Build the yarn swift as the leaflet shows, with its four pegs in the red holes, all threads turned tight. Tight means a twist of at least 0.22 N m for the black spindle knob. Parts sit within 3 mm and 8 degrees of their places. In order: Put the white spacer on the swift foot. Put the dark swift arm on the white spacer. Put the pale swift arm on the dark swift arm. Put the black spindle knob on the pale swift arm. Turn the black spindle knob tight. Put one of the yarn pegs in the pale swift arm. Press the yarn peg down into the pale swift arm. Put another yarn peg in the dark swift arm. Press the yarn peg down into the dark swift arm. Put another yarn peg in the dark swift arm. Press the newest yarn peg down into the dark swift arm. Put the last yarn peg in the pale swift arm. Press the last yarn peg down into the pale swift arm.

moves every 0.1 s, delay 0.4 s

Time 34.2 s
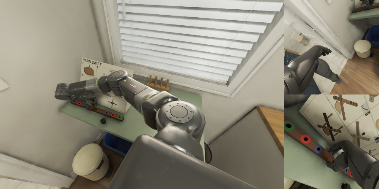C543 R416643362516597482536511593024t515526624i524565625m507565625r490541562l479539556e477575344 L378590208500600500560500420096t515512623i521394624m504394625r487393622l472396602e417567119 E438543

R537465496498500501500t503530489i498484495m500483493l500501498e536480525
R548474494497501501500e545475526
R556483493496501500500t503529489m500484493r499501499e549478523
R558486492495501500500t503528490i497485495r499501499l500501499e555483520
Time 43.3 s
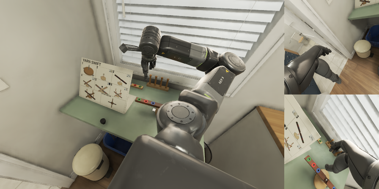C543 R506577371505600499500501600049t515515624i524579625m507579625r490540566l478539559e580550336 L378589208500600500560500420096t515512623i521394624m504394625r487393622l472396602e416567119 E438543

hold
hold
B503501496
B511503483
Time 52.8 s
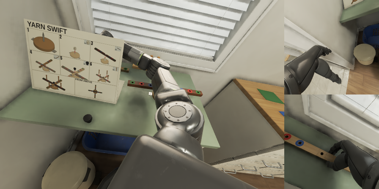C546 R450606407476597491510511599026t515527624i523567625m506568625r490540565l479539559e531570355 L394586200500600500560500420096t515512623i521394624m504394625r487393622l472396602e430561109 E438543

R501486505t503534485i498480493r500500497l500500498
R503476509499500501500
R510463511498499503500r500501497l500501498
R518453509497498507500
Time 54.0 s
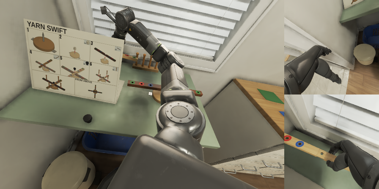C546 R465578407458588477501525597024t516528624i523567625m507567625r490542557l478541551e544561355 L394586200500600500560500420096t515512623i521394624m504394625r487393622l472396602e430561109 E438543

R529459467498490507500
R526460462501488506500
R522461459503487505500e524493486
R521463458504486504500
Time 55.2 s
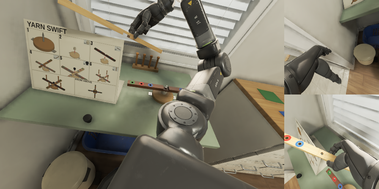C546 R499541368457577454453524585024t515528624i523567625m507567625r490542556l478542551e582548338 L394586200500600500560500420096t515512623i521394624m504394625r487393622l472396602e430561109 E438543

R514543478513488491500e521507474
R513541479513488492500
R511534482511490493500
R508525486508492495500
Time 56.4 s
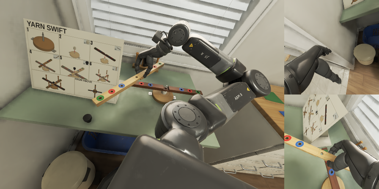C546 R512575350492597476428512569024t515528624i523567625m507567625r490542556l478542551e601549314 L394585200500600500560500420096t515512623i521394624m504394625r487393622l472396602e430561109 E438543

R501483500500500501500e505471496 L500483500e501490501
R501475499e506462497 L500476499e501486502
R500470499e505459499 L500471499500500500500e500485504
R499467500e503459501 L499468500e498485506
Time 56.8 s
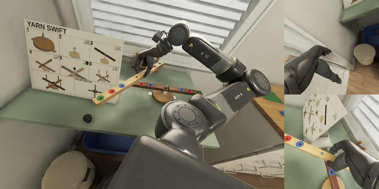C546 R512575351492597475428512569024t515528624i523567625m507567625r490542556l478542551e601549315 L394585200500600500560500420096t515512623i521394624m504394625r487393622l472396602e430562109 E438543

R499470500500500500500e503463501 L499470501e498484505
R499472501e503466501 L499473501500500500500e500482504
R498476501e502468502 L499477500e501481503
R498476501e501469502 L498477500e501481502
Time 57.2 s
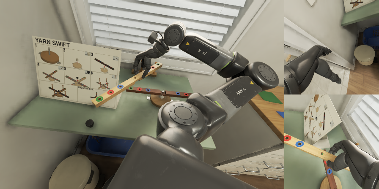C545 R506575354491597475428511568024t515528624i523567625m507567625r490542556l478542551e597547317 L389586202500600500560500420096t515512623i521394624m504394625r487393622l472396602e424567113 E438543

R498478500e501471502 L498479500e501482503
R498478500e501469501 L498479500e501481503
R498480500e501468501 L498482501e502481502
R498486500500500499500t505535485r500501500e501470500 L498487501e503482500
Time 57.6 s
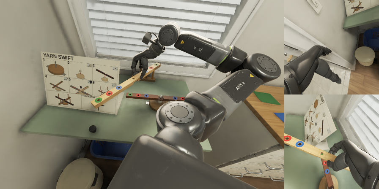C544 R501576356491597475428511568024t515528624i523567625m507567625r490542556l478542551e593542320 L384586205500600500560500420096t515512623i521394624m504394625r487393622l472396602e420570117 E438543

Re500480500 L498494500500500499500
L498500500
hold
R499498501
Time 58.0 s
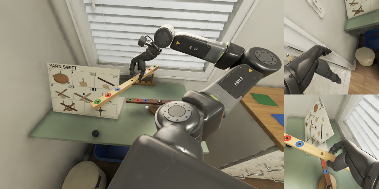C543 R497578359491597475428511568024t515528624i523567625m507567625r490542556l478542551e589542323 L380588207500600500560500420096t515512623i521394624m504394625r487393622l472396602e416574121 E438543

hold
hold
B499499496
L499499500 B495497482
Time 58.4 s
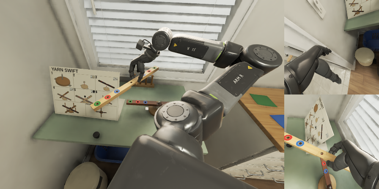C543 R496580359492597475428512568024t516528624i523567625m507567625r490543556l478542551e589539324 L379590208501600500560500420096t515512623i521394624m504394625r487393622l472396602e416573121 E438543

B490495464
B485493448
B482491439
B481491435
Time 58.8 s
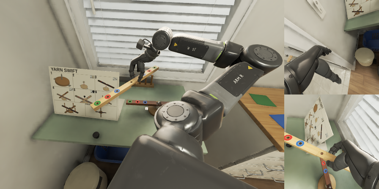C543 R496579359492597476428511568024t516528624i524567625m507567625r490543556l478542551e588539324 L379590208501600500560500420096t515512623i521394624m504394625r487393622l472396602e416573120 E438543

B482492440
B485493450
Rt503535485 B490495466
B496498484
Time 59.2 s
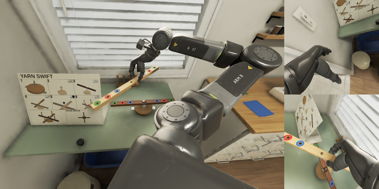C543 R496579359492597476428512568024t516528624i524567625m507567625r490543556l478542551e589539324 L379590208501600500560500420096t515512623i521394624m504394625r487393622l472396602e416573121 E438543

hold
hold
hold
hold
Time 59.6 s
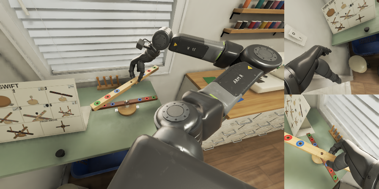C543 R495579359492597476428511568024t516528624i523567625m507567625r490543556l478542551e587539324 L378589208500600500560500420096t515512623i521394624m504394625r487393622l472396602e415573121 E437543

hold
hold
R499499500499500500500
hold
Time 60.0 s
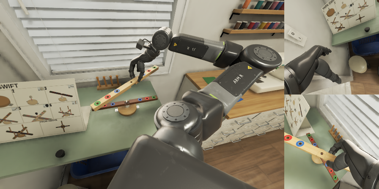C543 R496579359492597476428511568024t516528624i523567625m507567625r490543556l478542551e589539324 L379590208501600500560500420096t515512623i521394624m504394625r487393622l472396602e416573121 E438543

hold
hold
R499499500500503500500
R499499499500507500500
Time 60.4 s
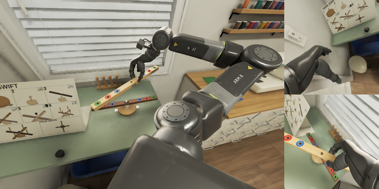C543 R496579359492597475428512568024t516528624i523567625m507567625r490543556l478542551e589539324 L379590208500600500560500420096t515512623i521394624m504394625r487393622l472396602e416573121 E438543

R498499499500513500500
R498499499501517500500
R497500498501519499500
R497500498500520499500
R497500498500521499500
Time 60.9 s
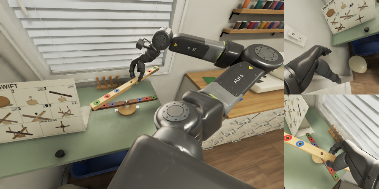C543 R496579359491596475431512571024t516528624i523567625m507567625r490543556l478542551e589538323 L379590208500600500560500420096t515512623i521394624m504394625r487393622l472396602e416573121 E438543

R497500499500521500500
R498500498500520500500
R498500498500521499500
R497500498500521499500
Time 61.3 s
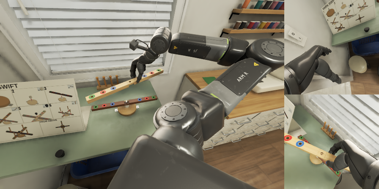C543 R495580358486597479450512586024t516528624i523567625m507567625r490543556l478542551e588534321 L379590208500600500560500420096t515512623i521394624m504394625r487393622l472396602e416573121 E438543

R496500498500521499500
R497500499500521500500e488496513
R497500499500521499500
R497500498500521499500
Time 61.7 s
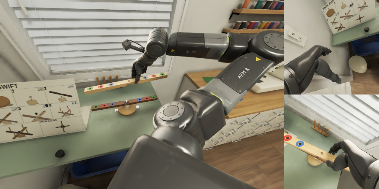C543 R495580358482597484476512596024t516528624i523567625m507567625r490543556l478542551e586529322 L379590208500600500560500420096t515512623i521394624m504394625r487393622l472396602e416573121 E438543

R497500498500521499500
R497500498500520500500
R497501498500520500500
R497503498500520499500
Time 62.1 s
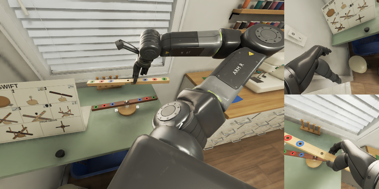C543 R494580357479597489501512599024t516528624i523567625m507567625r490543556l478542551e581527327 L379590208500600500560500420096t515512623i521394624m504394625r487393622l472396602e416573121 E438543

R496505498499521499500t502535485
R494509497499521500500e475500519
R493513497500521501500e473489513
R492519496501521501500e469487513
